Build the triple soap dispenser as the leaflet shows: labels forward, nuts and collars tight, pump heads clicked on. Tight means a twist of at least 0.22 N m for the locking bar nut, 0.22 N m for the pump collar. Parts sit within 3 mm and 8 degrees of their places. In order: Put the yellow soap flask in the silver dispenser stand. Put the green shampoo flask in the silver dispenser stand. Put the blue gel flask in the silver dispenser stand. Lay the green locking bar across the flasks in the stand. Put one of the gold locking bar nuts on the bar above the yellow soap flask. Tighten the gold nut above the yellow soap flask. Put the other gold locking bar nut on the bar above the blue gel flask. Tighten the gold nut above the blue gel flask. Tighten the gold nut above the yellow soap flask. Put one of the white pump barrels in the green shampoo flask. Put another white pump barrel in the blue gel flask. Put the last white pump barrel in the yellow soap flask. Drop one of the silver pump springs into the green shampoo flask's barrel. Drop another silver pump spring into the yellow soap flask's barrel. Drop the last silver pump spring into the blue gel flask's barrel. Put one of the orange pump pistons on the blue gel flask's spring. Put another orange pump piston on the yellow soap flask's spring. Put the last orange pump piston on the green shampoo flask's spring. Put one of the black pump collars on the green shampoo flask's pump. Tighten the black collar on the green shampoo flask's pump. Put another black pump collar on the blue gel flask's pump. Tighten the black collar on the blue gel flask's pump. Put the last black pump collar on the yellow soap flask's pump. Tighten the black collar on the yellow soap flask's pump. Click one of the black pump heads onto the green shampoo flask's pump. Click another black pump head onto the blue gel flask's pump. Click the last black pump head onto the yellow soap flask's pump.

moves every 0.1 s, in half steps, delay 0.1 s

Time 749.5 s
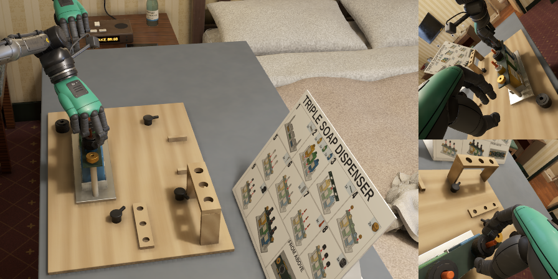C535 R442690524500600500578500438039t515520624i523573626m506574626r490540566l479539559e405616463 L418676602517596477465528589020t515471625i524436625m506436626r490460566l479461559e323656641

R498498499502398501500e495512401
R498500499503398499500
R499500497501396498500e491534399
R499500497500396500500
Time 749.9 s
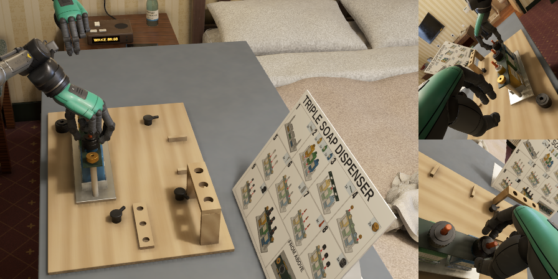C535 R441690524500600500600500509039t515520624i523573626m506574626r490540566l479539559e405620442 L418676602518596477465528589020t515471625i524436625m506436626r490460566l479461559e323656641

R500500496502398501500e491552417
R500502496502404501500
R502500496502408501500
R503498499502410501500
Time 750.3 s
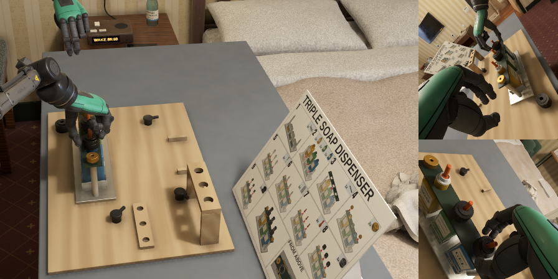C535 R441690524501600499568500573039t515520624i523573626m506574626r490540566l479539559e403630425 L418676602518596477465528589020t515471625i524436625m506436626r490460566l479461559e323657641

R503500499503410504500e525582486
R502502496501408503500
R502504496501402503500
R502498501501398503500
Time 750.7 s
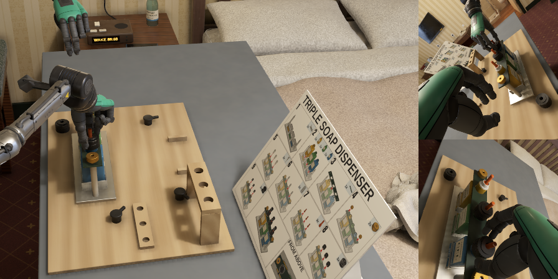C535 R441690523501600499507500600039t515520624i523573626m506574626r490540566l479539559e408644422 L418676602517596477465528589020t515471625i524436625m506436626r490460566l479461559e323657641

R500500500501396503500
R500502500501394503500e538522583
R500502500501394503500
R500502500499406502500e527504592
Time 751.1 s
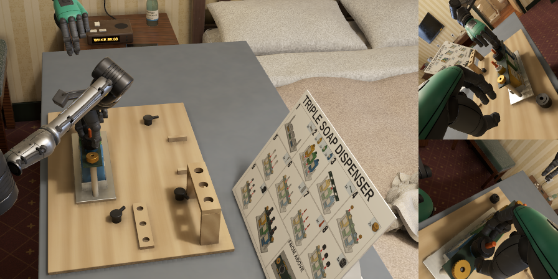C535 R442690523501600501436500577039t515520624i523573626m506574626r490540566l479539559e415652434 L418676602518596477465528589020t515471625i524436625m506436626r490460566l479461559e323657641

R500506500499424502500
R499504502497450501500t500505500i500494500m500494500e508490554
R497502501497478501500
R498500499497494501500t500505500i500494500m500494500
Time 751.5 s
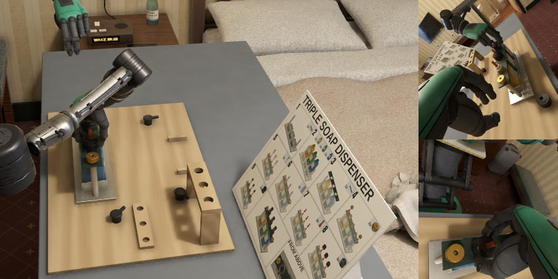C535 R442691523500600501408500539033t515522624i524570626m506571626r490540566l479539559e419652449 L418676602517596477465528589020t515471625i524436625m506436626r490460566l479461559e323656641

Rt500501500i500499500m500498500
R500500500t500507498i500497499m500497498r500500499
Rt501513497i499494498m500494497r500500497l500500498
Rt501517496i499492498m500492497
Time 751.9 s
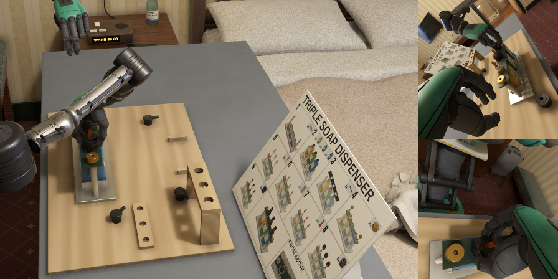C535 R442691523499600500408499538030t515524624i524568625m506569625r490540566l479539559e419651451 L418676602518596477465528589020t515471625i524436625m506436626r490460566l479461559e323656641

Rr500500497l501500497
R498498499500512500500i499492498r500500497
R498500499500536500500l501501498
R498500499500562500500t502516496r500500497l500500498e488496440
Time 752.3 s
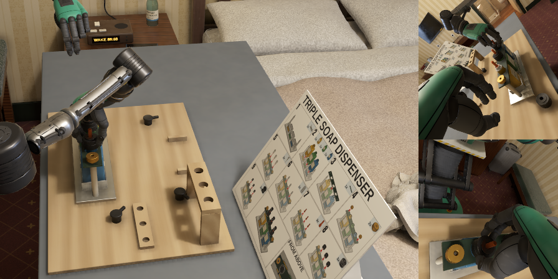C535 R442691523500600500410500544028t514525624i524567625m507568625r490540562l479539556e419651450 L418676602517596477465528589020t515471625i524436625m506436626r490460566l479461559e323656641

R498500499500586500500
R498500499502600501500t503516496r500501497l500500498e469486408
R498500499502604501500
R498500499500604500500
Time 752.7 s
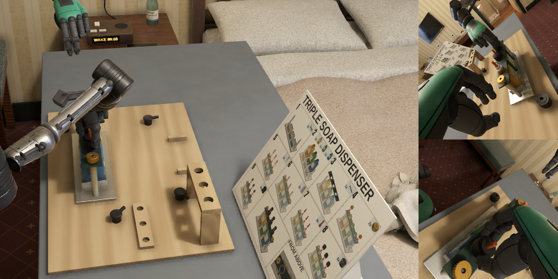C535 R441691523499600499454500589028t514525624i524567625m507568625r490540559l479540553e415650435 L418676602517596477465528589020t515471625i524436625m506436626r490460566l479461559e323656641

R497500501501604498500t504516496r500501498l500501498e461466440
R497500501501602498500
R497500501502596501500
R497500501502594501500r499501499l500501499e479446498
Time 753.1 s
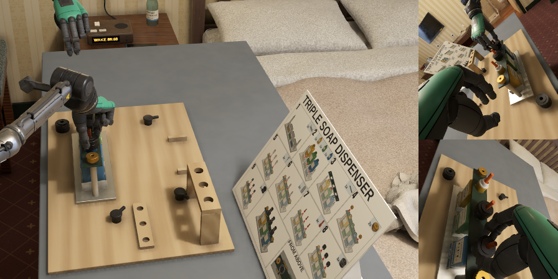C535 R441691523500600500526500596028t515525624i524567625m507568625r490541557l478541551e407643422 L418676602517596477465528589020t515471625i524436625m506436626r490460566l479461559e323657641

R497500501500594500500
R499500502498596499500
R499500502498600499500
R499500502498602499500e509446574
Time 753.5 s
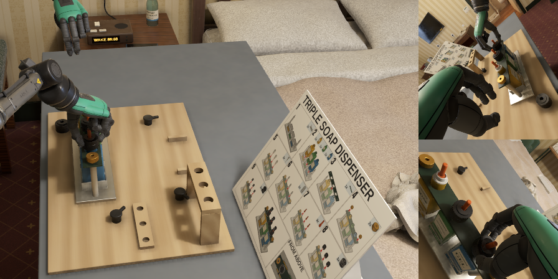C535 R441691523499600501582501558028t515525624i524568625m507569625r490542556l478542551e405632424 L418676602517596477465528589020t515471625i524436625m506436626r490460566l479461559e323656641

R499500502498604499500
R501500503496606498500
R501500503496606498500e512470607
R501500503497606501500
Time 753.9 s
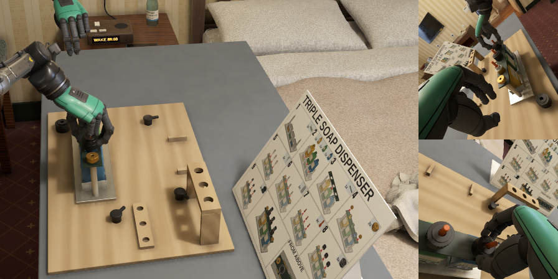C535 R442691524499600501599501486028t515525624i524568625m507569625r489542556l478542551e407623441 L418676602517596477465528589020t515471625i524436625m506436626r490460566l479461559e323656641

R499500502497604501500e507494600
R499500502497604501500
R499500502497606501500
R500500500497606501500e507522573
